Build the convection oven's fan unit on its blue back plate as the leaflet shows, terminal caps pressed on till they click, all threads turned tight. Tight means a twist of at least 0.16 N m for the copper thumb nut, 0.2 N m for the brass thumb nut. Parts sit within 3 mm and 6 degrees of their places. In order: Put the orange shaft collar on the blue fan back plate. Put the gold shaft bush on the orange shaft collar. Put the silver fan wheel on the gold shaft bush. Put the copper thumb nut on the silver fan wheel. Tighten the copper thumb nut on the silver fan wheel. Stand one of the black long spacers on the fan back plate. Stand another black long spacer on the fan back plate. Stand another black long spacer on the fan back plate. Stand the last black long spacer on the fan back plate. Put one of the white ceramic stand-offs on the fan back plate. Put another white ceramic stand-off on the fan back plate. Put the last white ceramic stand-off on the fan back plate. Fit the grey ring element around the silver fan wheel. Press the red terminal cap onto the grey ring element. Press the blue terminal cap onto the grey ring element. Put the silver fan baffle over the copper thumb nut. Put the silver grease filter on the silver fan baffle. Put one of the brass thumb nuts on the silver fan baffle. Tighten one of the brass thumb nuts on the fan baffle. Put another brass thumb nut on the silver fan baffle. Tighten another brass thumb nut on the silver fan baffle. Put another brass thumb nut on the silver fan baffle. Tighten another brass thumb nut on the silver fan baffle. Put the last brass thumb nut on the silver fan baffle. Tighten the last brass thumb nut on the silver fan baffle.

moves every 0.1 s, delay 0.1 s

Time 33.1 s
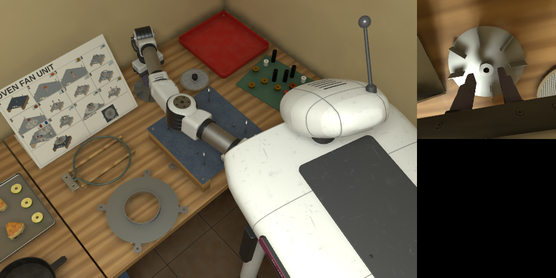C555 R446818540500600500575500566036e480757457

R500516500
R500511500
R500506500
hold
hold
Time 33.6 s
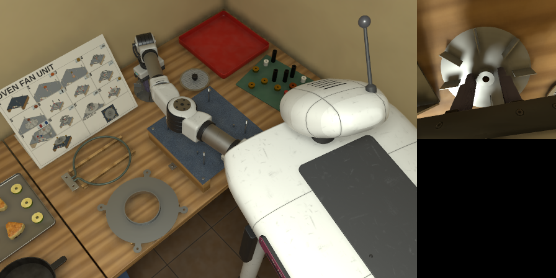C555 R446824541500600500575500566036e480760457

R500499500500500500463
hold
hold
hold
hold
hold
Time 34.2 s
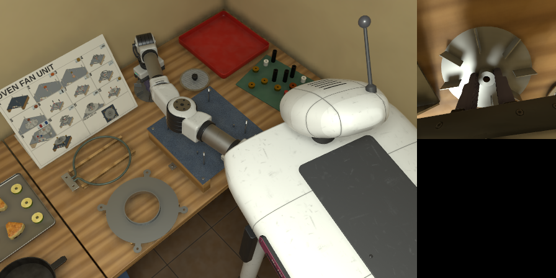C555 R446824540500600500575500566025e480760457

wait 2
R500492499
R502482497
R509471489
R518467479
R525467470
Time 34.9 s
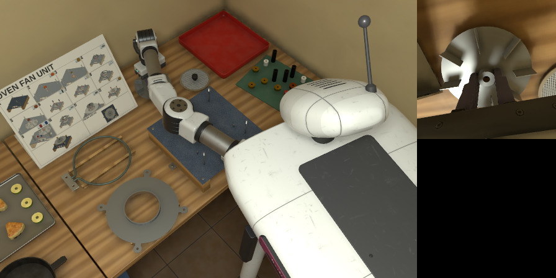C555 R447818539500600500575500566025e478757453

R529469465e478482455
R532471462e481485455
R532474461e485485457
R533475461
R533477460
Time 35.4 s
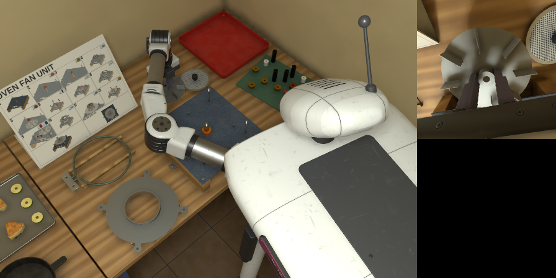C555 R463802519499600500575501566025e467747431

R534478460
R534479459
R535480459
R535482459
R535484459
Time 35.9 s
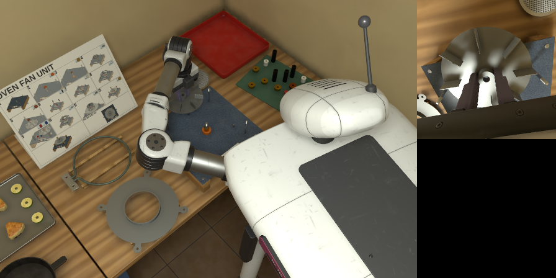C555 R481792499499600500575501566025e464739411

R535486458
R535490459
R532496463
R523507473
R514517484
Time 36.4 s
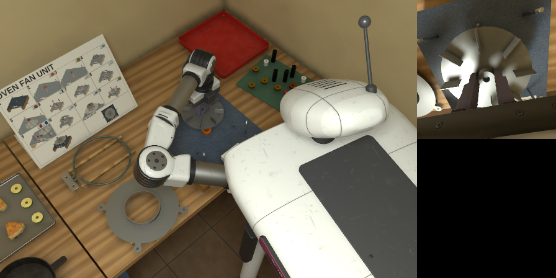C555 R497787479499600500575501566025e465734395

R506519494
R502515498e497511499
R500508500
hold
hold
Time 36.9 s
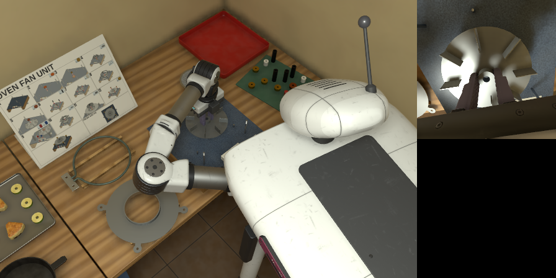C555 R500794476500600499575500566025e464738393

hold
R500501500
R500503500
R500504500
R500505500
R500505500
R500506500
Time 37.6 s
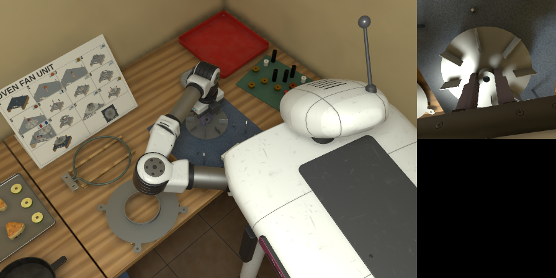C555 R500796476500600499575500566025e464739393

R500505500
R500505500
R500505500
R500506500
R500506500
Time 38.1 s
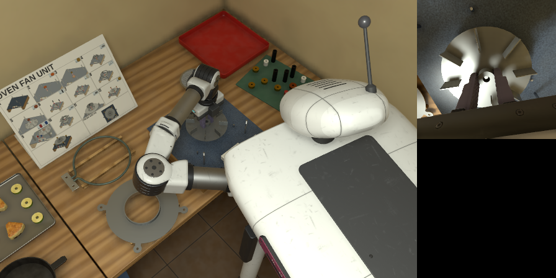C555 R500799476500600499575500566025e464740393

R500505500
R500505500
R500506500
R500506500
R500505500
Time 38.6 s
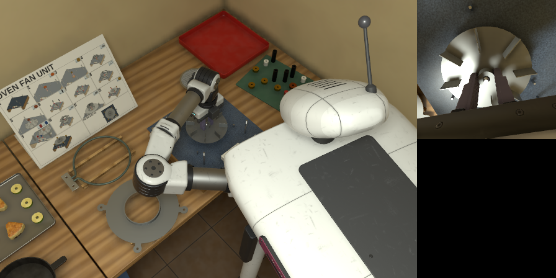C555 R500802476500600499575500566025e464741393

R500504500
hold
hold
R500500500500500500510
R500500500500500500509
hold
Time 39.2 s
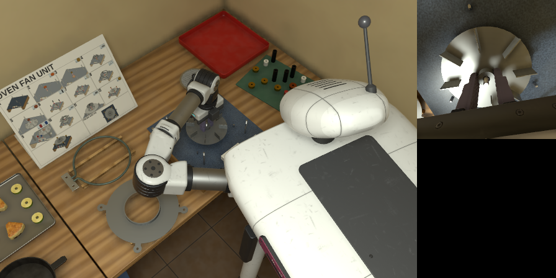C555 R500803476500600499575500566025e463742393

hold
hold
hold
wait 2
R500492500
R501481501500500500506
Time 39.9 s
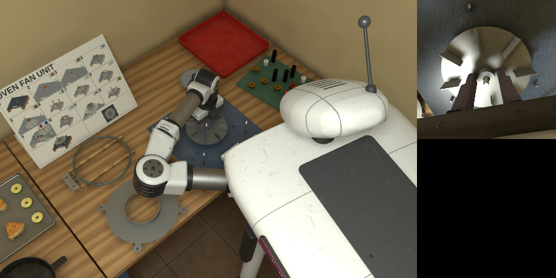C555 R500803476500600499575500566034e463742393

R505469504
R513463509
R526467518500497500500
R536476526500494500500
R542487532500491500500
